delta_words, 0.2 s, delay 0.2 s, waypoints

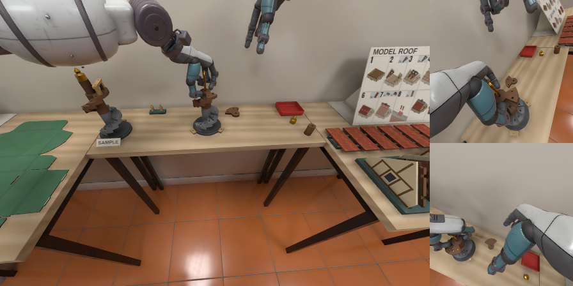R 123 131 543, -25 95 -18, -10 16 98, 79, tips 22 -9 153, 22 127 153, 9 55 93. L -35 275 504, 14 99 -9, -57 0 -82, 26, tips 24 -26 133, 25 -91 136, 9 -54 93. Base. Camera 432, 0 73 68, 100 0 0

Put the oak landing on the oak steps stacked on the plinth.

R left 3 down 27 away 6 tipaway 1 ccw 4 tipright 1 close 14t500511500i500491501m500500500 L left 18 up 16 away 3 close 1t500500500i500500500m500500499 B500500500
